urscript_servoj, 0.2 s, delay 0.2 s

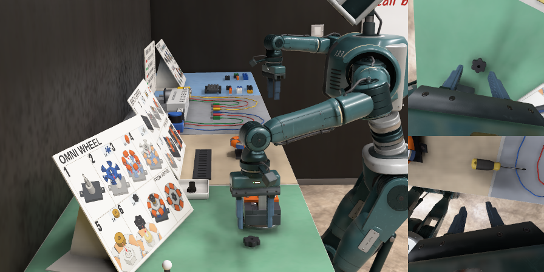R joints 102 85 -94 123 96 -96 9, 340 -366 1020, 0 1 -100, 49 -87 -1, 44. L joints 91 88 -105 69 -85 77 -97, 344 660 909, 0 0 -100, 97 23 0, 58. Torso joints 411. Base. Camera 258 1963 1454, 15 -96 -25, -99 -15 -2
servoj([1.7824, 1.4881, -1.6431, 2.1541, 1.6686, -1.6767, 0.1616]) # right
rq_move(153) # right
servoj([1.5884, 1.5446, -1.8297, 1.1959, -1.4803, 1.3500, -1.6930]) # left
rq_move(121) # left
set_torso([0.411])
set_base([0.000, 0.000, 0.0000])

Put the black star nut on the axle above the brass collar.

servoj([1.5709, 1.5335, -1.8404, 1.1873, -1.4724, 1.3200, -1.6842]) # left
set_base([0.000, 0.000, 0.0002])
